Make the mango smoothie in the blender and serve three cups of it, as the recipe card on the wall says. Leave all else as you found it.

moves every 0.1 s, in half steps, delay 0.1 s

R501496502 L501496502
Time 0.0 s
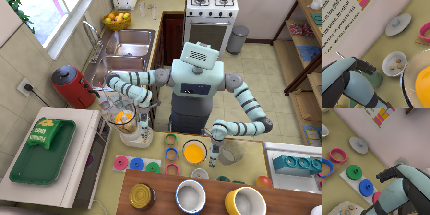C559 R469721352500600500486500401080t513490603i518589604m503590605e418698422 L558747318500600500514500599081t513510603i518411604m503410605e632724355

R502492504 L502492504
R502484504e501486502 L502482504e504472505
R502470504498500501500e503470505 L502470504498500501500e507448510
R503458505e503458507 L503458505e504438513
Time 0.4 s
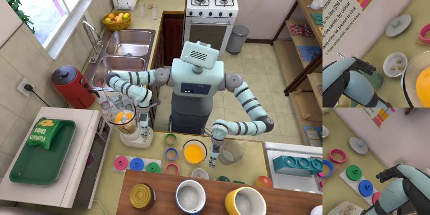C559 R469719352500600500486500401080t513490603i518589604m503590605e418697422 L558744317500600500514500599081t513510603i518411604m503410605e633721355

R503452507e504454505 L503452505e502438513
R502444504e505452502 L504444503e499434512
R502450499e504456500 L503450501e499442512
R502456499e505456502 L500456500e498448510
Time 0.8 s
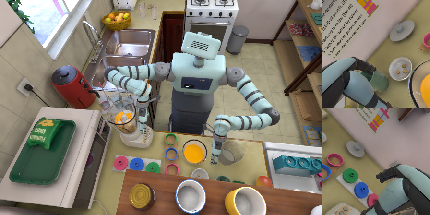C559 R469707353500600499486499401080t513490603i518589604m503590605e419686424 L558733318500600499514501599081t513510603i518411604m503410605e634706358

R501462502e504462503 L500462500e497456508
R501464502e503466501 L503464501e497462508
R501460502e503462501 L502460504e498458510
R504458503e504456503 L502458504e497454508
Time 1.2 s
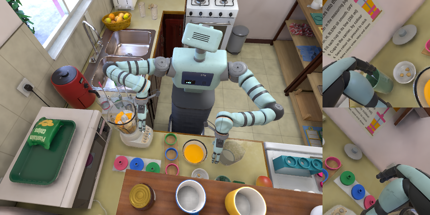C559 R469700352500600500486500401080t513490603i518589604m503590605e420677425 L558726318500600500514500599081t513510603i518411604m503410605e633695360

R504460503e504458503 L501460502e497458508
R501460502e503462501 L503462501e496460506
R500460500e503460501 L503460501e499456507
R503458501e503458501 L501458502e496454506
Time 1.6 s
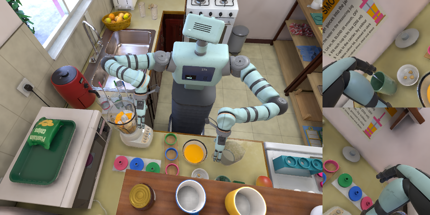C559 R469690352500600500486499401080t513490603i518589604m503590605e420667426 L558716318500600499514501599081t513510603i518411604m503410605e633685362

R503456501e503456501 L501456502e496454506
R503458501e503456501 L501458502e498454505
R501460502e503458501 L503460501e497456504
R501462502e503460501 L503462501e497458504
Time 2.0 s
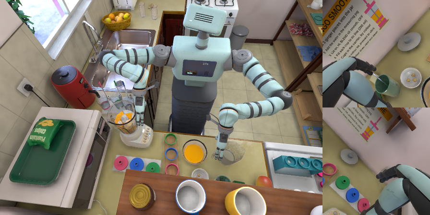C559 R469681352500600500486500401080t513490603i518589604m503590605e421657427 L558707318500600499514501599081t513510603i518411604m503410605e633674364

R503466501e502462499 L501468502e497462504
R503476501e500466500 L501476502e499468503
R501488502e500480500 Le499480498
R501496502502500499500
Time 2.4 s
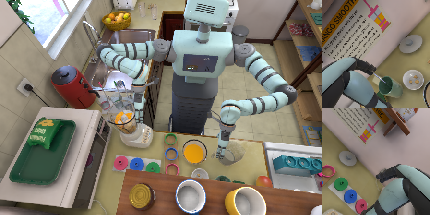C559 R469675352500600499486499401080t513490603i518589604m503590605e421649427 L558701318500600499514501599081t513510603i518411604m503410605e633665365

hold
hold
hold
hold
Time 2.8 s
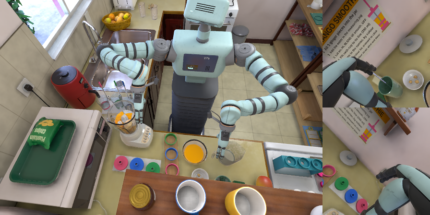C559 R469676351500600500486501401080t513490603i518589604m503590605e421648427 L558701317500600500514500599081t513510603i518411604m503410605e633664365

B500504500
B500514500
B500526501
B501538501
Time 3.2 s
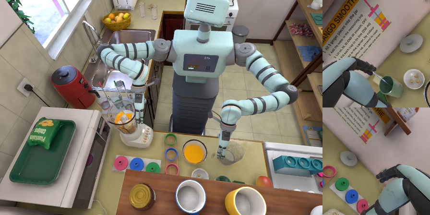C559 R471676351501600500486500401080t513490603i518589604m503590605e424648427 L560701317501600499514501599081t513510603i518411604m503410605e635664364

L521498499501500502500 B501548501
B501555502
R510494502 B501560502
B501562502
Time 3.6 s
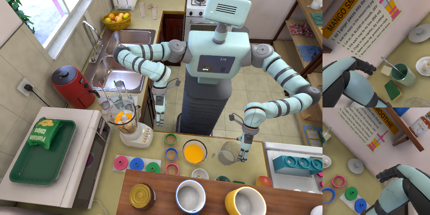C559 R496676347500600500487500401080t513490603i518589604m503590605e444648422 L586701313500600500514500599081t513510603i518411604m503410605e657665362

B501562502
B501558501
B500552501
B500545501
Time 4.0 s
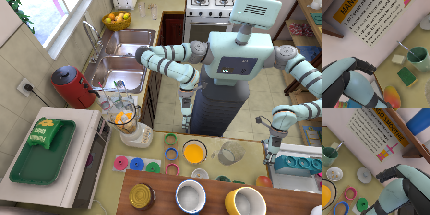C559 R523675343500600500487500401080t513490603i518589604m503590605e471648419 L612701310500600500513500599081t513510603i518411604m503410605e683664358

B501535501
B501524501
B500512501
hold
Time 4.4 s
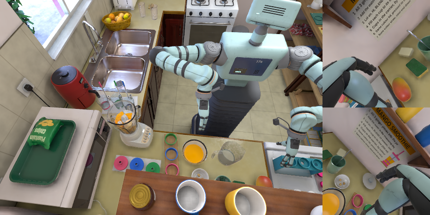C559 R538675341500600500487500401080t513490603i518589604m503590605e487648416 L628701307499600500513500599081t513510603i518411604m503410605e699664356

L487494506
hold
hold
hold
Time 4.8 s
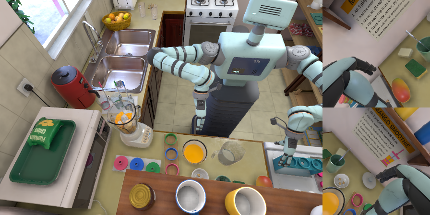C559 R535676341501600500487500401080t513490603i518589604m503590605e487648416 L625701308500600500513500599081t513510603i518411604m503410605e700664356

hold
hold
hold
hold
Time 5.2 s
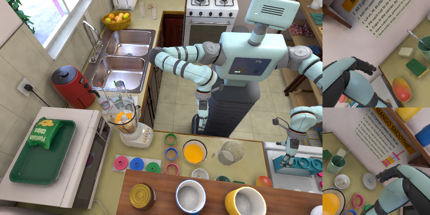C559 R537675341500600500488500401080t513490603i518589604m503590605e488648416 L627701308500600500513500599081t513510603i518411604m503410605e700664356

hold
Rt500498500i500502499m500501500
Rt500493497i500509496m500505498
Rt499486493i500516491m500513493
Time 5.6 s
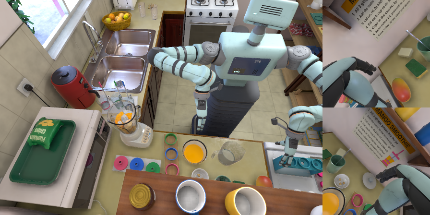C559 R536676341500600500487500401080t512488603i518589604m503590605e487648416 L626701308500600500513500599081t513510603i518411604m503410605e700664356

Rt500483488i500517489m500515490
Rt499486489i500514489m500515489
Ri500507493m500510491
Rt499496496i500506494
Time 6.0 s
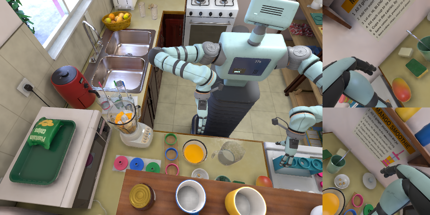C559 R536676341500600500487500401080t512471592i518606595m503606595e487648416 L626701308500600500513500599081t513510603i518411604m503410605e700664356

Rt501498498i500503496
Rt501500500i500498501m500499501
R506500499500502496500t501504504i500495504m500496504
R512506497502504490500i500495504
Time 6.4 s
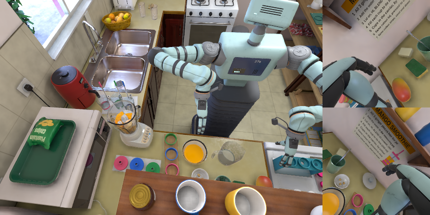C559 R536676341501600500487500401080t512470590i518608591m503609592e487648416 L626701308500600500513500599081t513510603i518411604m503410605e700664356

R518516492506508480500i500499501m500498502
R526526486511514466500t500506504i500495503m500497501
R533534480513518457500t500501500i500499500m500498501
R536538477514522449500t500503501i500495502m500497501
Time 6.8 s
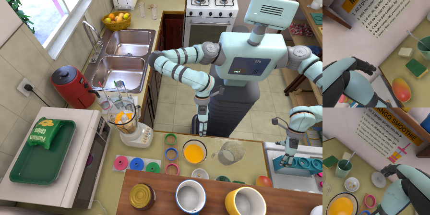C559 R542681338521598506480510403080t512475595i518603595m503605595e488652413 L626701308500600500513500599081t513510603i518411604m503410605e700664356

R532536474519526445500t500496497i500501499m500501500
R527532472521528446500t500501501i500499501m500499500
R521528470523528450500t500509505i500494503m500497501
R516524468524530451500t501518509i500487506m500493503
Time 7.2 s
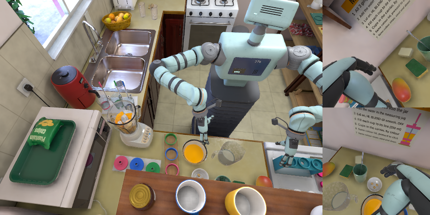C559 R549688332560579511470535411080t512475594i518602596m503604595e488662408 L626701308500600500513500599081t513510603i518411604m503410605e700664356

R511522466527530454500t500497498i500503498m500501500
R506522466530530455500t500492496
R501520464530532455500
R496520462533534456500i500504498
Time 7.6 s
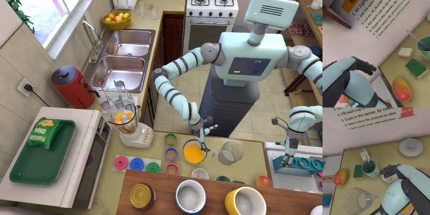C559 R552693323586550509469564430080t513477596i518602596m503603596e490672403 L626701308500600500513500599081t513510603i518411604m503410605e700664356

R494522463534532460500
R492524464535532462500
R488524464537532461500
R487524467537532461500
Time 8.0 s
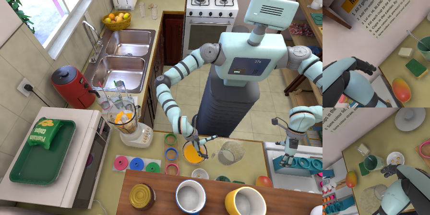C559 R550698314598520495480589458080t513474594i518604594m503604596e494680399 L626701308500600500513500599081t513510603i518411604m503410605e700664356

R490520474536532459500
R492518482535532457500
R493514490533532456500
R498510496533530456500
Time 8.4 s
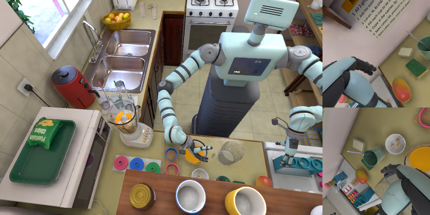C559 R547702307596492473505599487080t513474594i518604594m503604596e497688397 L626701308500600500513500599081t513510603i518411604m503410605e700664356

R500508500532530454500
R500508500532532454500
R500508500532532454500
R503508501532530454500e511552524
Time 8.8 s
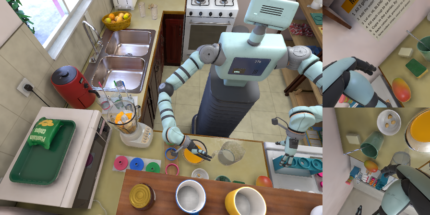C559 R546704305579471446538592507080t513474594i518604594m503604596e498698401 L626701308500600500513500599081t513510603i518411604m503410605e700664356

R503506501532530454500
R504506498530530455500
R504504500525526464500
R503500501519518474500
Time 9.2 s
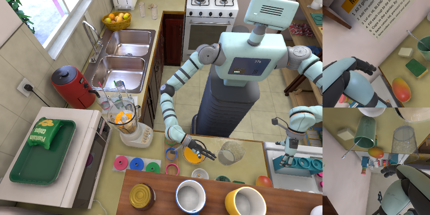C559 R545706304552464423569571514080t513474594i518604594m503604596e500708408 L626701308500600500513500599081t513510603i518411604m503410605e700664356

R503498501508510485500
R501498502
R501496502500500500500
hold
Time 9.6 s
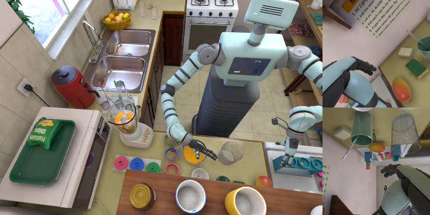C559 R545706304544464417576563513080t513474594i518604594m503604596e500712410 L626701308500600500513500599081t513510603i518411604m503410605e700664356

hold
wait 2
R504494505
hold
hold
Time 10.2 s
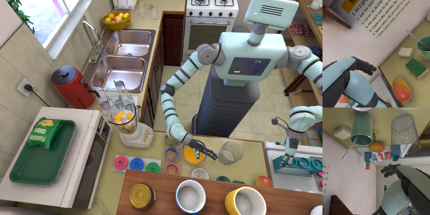C559 R545706304544465417576563513080t513474594i518604594m503604596e500711410 L626701308500600500513500599081t513510603i518411604m503410605e700664356

R505498502506504493500
R506500499512512483500
R505502497521520470500
R504502498529528458500
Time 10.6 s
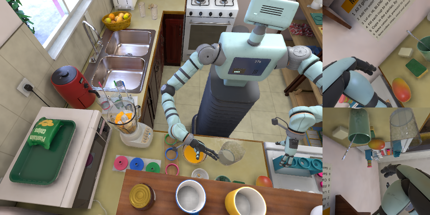C559 R545707303535467413583555512080t513474594i518604594m503604596e500713411 L626701308500600500513500599081t513510603i518411604m503410605e700664356

R504502498532532454500
R504502498532530454500
R503502497532530454500
R504500494534530454500
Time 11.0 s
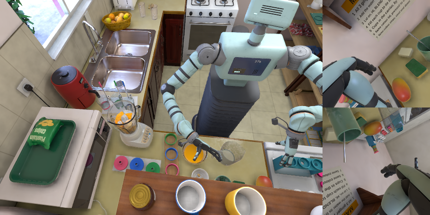C559 R545708302504483402598521501080t513474594i518604594m503604596e500715414 L626701308500600500513500599081t513510603i518411604m503410605e700664356

R506498495534530454500
R500498496532530454500
R493500494532532454500
R495502494534532455500
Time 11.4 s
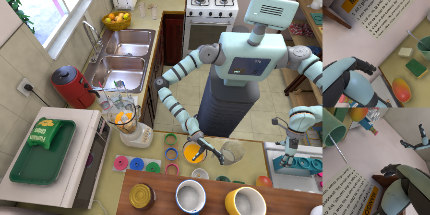C559 R544710300480510403597488479080t513474594i518604594m503604596e492694409 L626701308500600500513500599081t513510603i518411604m503410605e700664356

R497504493534532455500
R496508491534530454500
R494518487533528452500
R491526485533528452500
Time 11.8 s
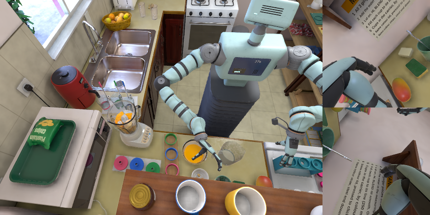C559 R542713298467543416580465451080t513474594i518604594m503604596e492685403 L626701308500600500513500599081t513510603i518411604m503410605e700664356

R484536481533526452500
R484544479533526452500
R484548481533526452500
R487552486531528453500
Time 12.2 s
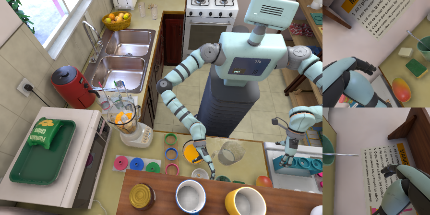C559 R539723294474574437552456427080t513474594i518604594m503604595e496686398 L626701308500600500513500599081t513510603i518411604m503410605e700664356

R490554492529530453500
R491556495530532455500
R497558497530534455500
R501558502531536457500e525514477
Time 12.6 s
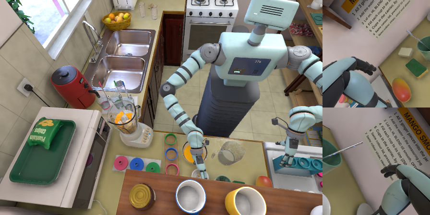C559 R537737292493592461517463409080t513474594i518604594m503604595e500690394 L626701308500600500513500599081t513510603i518411604m503410605e700664356

R505558506532538459500
R509556509531538462500
R510552513527534468500
R510544513523530474500
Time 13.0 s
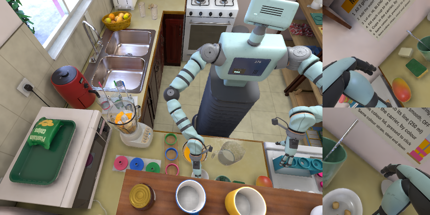C559 R539751294515597483481486403080t513474594i518604594m503604595e505694390 L626701308500600500513500599081t513510603i518411604m503410605e700664356

R510530511516522482500
R506516508510512489500
hold
R501498502
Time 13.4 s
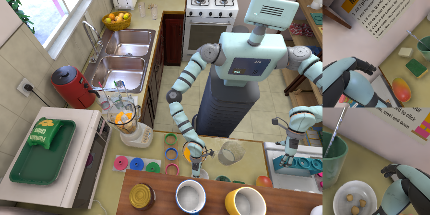C559 R540758296526596491466500406080t513474594i518604594m503604595e509697389 L626701308500600500513500599081t513510603i518411604m503410605e700664356

hold
R501496502500500500500
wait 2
R503506503
R507520501
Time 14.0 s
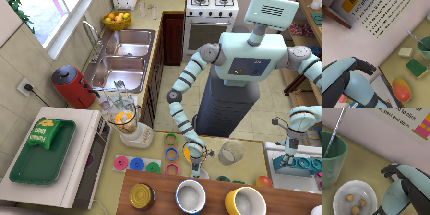C559 R540758295526596491466500406080t513474594i518604594m503604595e509697389 L626701308500600500513500599081t513510603i518411604m503410605e700664356

R512532501
R513540500
R513542499
R511536499
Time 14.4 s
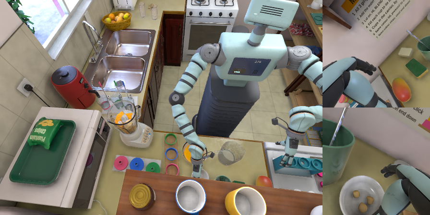C559 R543766295526596491466500406080t513474594i518604594m503604595e512701388 L626701308500600500513500599081t513510603i518411604m503410605e700664356

R509526500
R507516501
R503506501
hold
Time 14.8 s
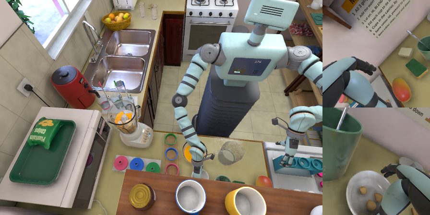C559 R544772294526596491466500406080t513474594i518604594m503604595e517705387 L626701308500600500513500599081t513510603i518411604m503410605e700664356

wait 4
R499496503
hold
hold
hold
Rt500505503i500495503m500496503
hold
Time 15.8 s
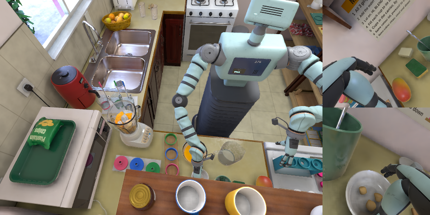C559 R544772294526596491466500406080t513474594i518604594m503604595e517705387 L626701308500600500513500599081t513510603i518411604m503410605e700664356

Ri500496503m500496503
Ri500497502m500496503
Rt500502501i500497502m500496503
Ri500496503m500496503
